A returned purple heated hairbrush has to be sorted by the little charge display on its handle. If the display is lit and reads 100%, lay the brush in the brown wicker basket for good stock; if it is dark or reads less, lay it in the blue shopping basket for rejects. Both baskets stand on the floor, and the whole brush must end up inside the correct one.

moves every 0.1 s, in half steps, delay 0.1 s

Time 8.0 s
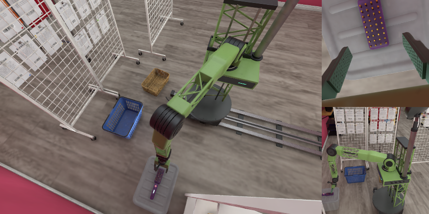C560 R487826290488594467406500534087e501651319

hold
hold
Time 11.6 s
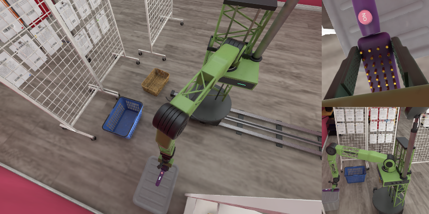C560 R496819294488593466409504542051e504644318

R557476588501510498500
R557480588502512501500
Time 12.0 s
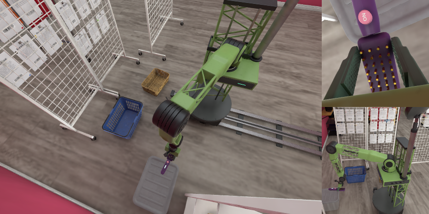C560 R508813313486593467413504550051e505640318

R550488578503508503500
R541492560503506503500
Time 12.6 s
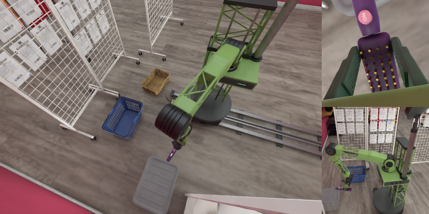C560 R520811333481594471417500556051e507644316

hold
hold
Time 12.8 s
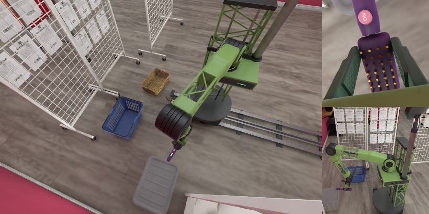C560 R521811333481594471417500556051e507644316

hold
B500500496
B500500490
B500500483
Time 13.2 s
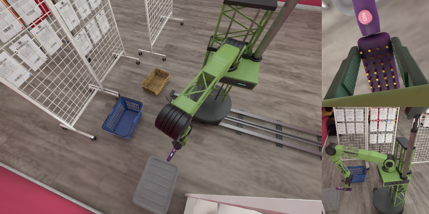C560 R520811333481594471417500556051e507644316

B500500476
B500500469
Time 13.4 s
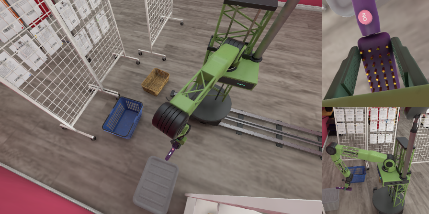C560 R517811335480594472419500558051e503644319

B500500463
B500500457
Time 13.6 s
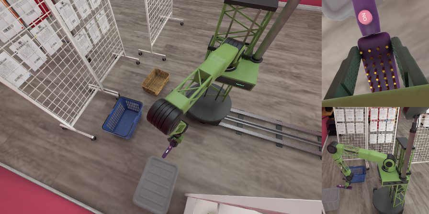C560 R511811340479594473421500562051e496644324

B500500450
B500500444
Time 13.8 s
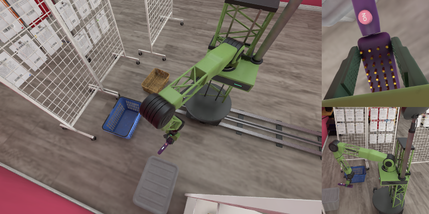C560 R503811346477594474425500567051e487644332

B500500440
B500500435
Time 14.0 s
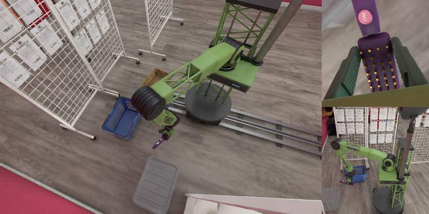C560 R493811356475594476431500573051e476644343

B500500430
B500500426
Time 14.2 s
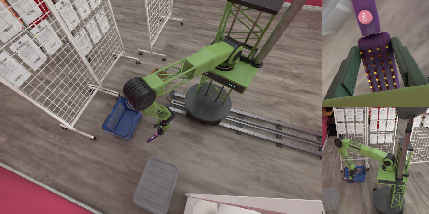C560 R483811368473594478439500579051e465644356

B500500424
B500500421
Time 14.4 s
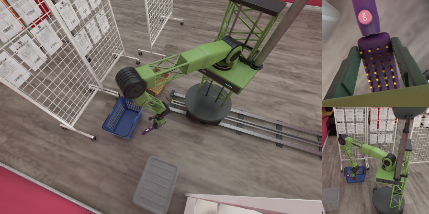C560 R473811383471594482448500585051e453644374

B500500418
B500500417
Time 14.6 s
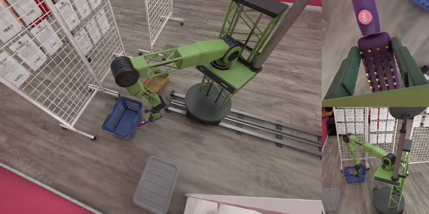C560 R463811400469594485458500591051e443644393

B500500416
B500500415
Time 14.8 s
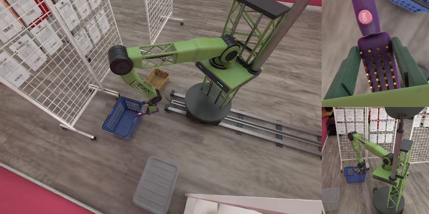C560 R456811420467594489470500595051e435644415

B500500415
B500500416
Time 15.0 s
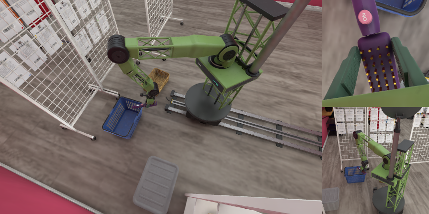C560 R451811440466594494483500598051e430644438

B500500418
B500500420
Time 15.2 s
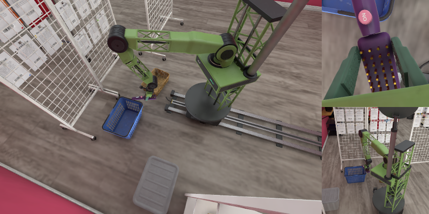C560 R449811461465594498495500600051e427644462

B500500422
B500500425
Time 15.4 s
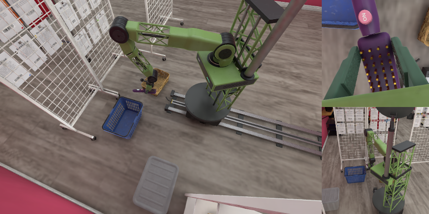C560 R449811481465594502507500600051e428644485

B500500429
B500500433
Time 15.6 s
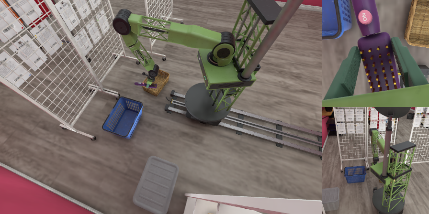C560 R452811500466594506519500598051e431644506

B500500438
B500500443
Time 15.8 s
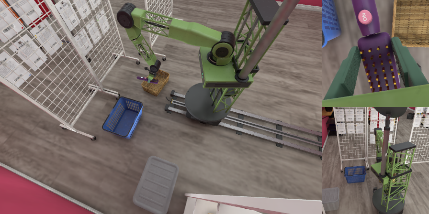C560 R456811516467594510529500596051e436644524

B500500448
B500500454
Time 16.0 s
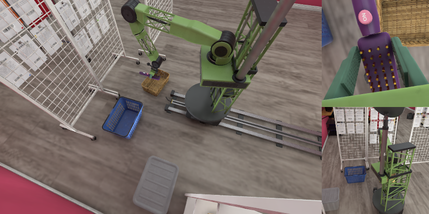C560 R461811530468594513537500593051e442644540

B500500460
B500500467
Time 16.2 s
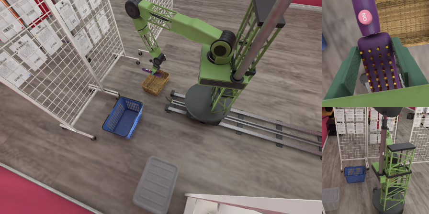C560 R466811541469594515544500590051e447644552

B500500473
B500500480
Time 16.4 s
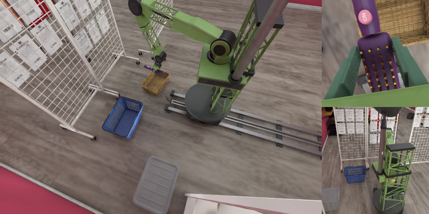C560 R470811548469594517548500587051e452644560

B500500487
hold
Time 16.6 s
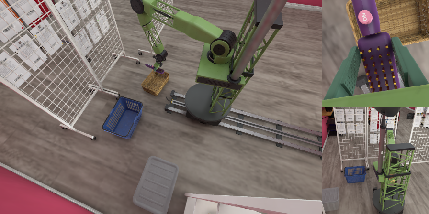C560 R472811553470594518551500586051e455644565

hold
hold
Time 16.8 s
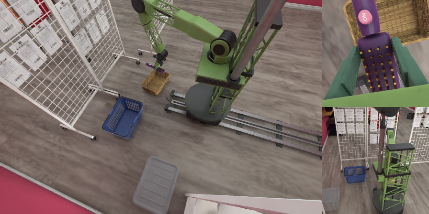C560 R473811554470594518552500585051e456644567

hold
R498510506500506500500
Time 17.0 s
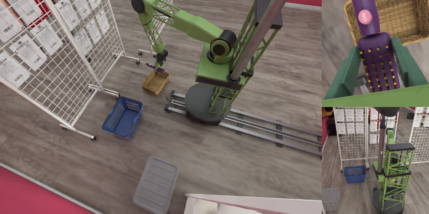C560 R473811554470594518552500585051e456644567

R495524512501514498500
R493542518503522497500
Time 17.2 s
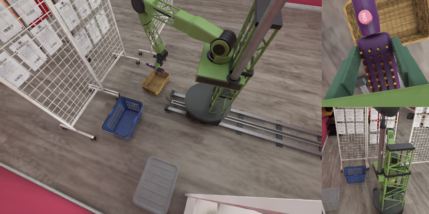C560 R473811555471594518554500584051e456645567

R491552524503528497500
R491562526503532497500
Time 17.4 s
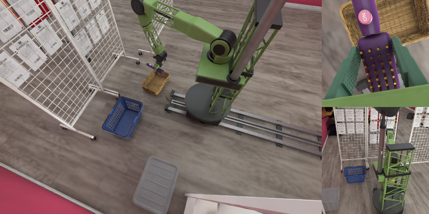C560 R472816556473594521560499580051e454649565

R491564526501534498500
R494566523501536498500
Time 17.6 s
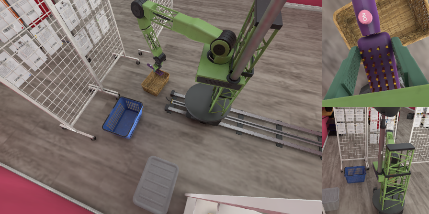C560 R471823559477594525569498572051e453654564

R495564522503536500500
R493566521503534500500
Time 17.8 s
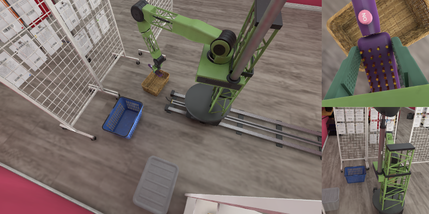C560 R470830562481594528578497562051e452661563

R495568519501536498500
R494566516500536500500
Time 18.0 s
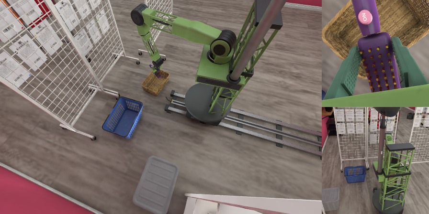C560 R470838564485594531586496551051e450668562

R496568515502536501500
R497572513502534501500
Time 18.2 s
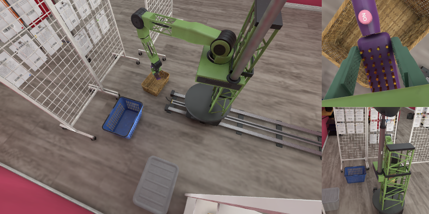C560 R469845566490594533592496539051e450674561

R497574510500534503500
R498578509500536503500
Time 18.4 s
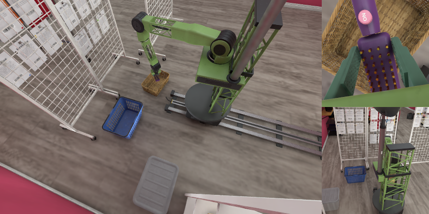C560 R468854568494594534597496526051e449682560

R498584509500536503500
R498590509500534503500
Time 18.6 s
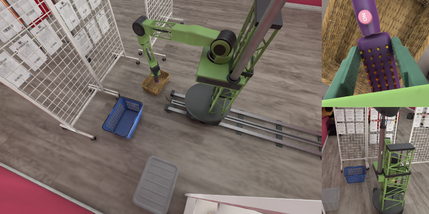C560 R468862569498594535599497512051e450690559

R499596507499532504500
R499598504500528503500
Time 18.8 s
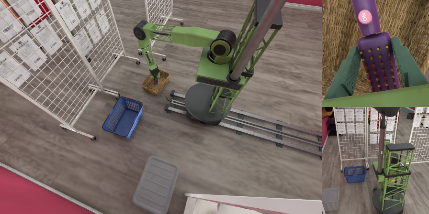C560 R468872570502594535600498499051e451699558

R499596502500520503500
R499584502500512503500
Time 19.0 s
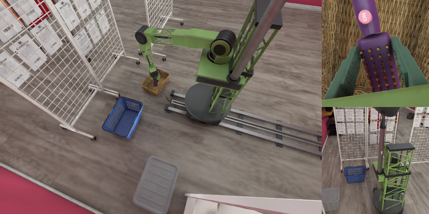C560 R468883571505594534599499488051e452709556

R500570500502506501500
R500554500
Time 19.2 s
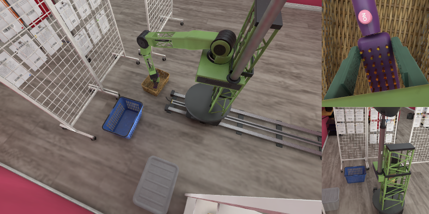C560 R468893571506594534598500483051e454719555

R500540500
R500528500
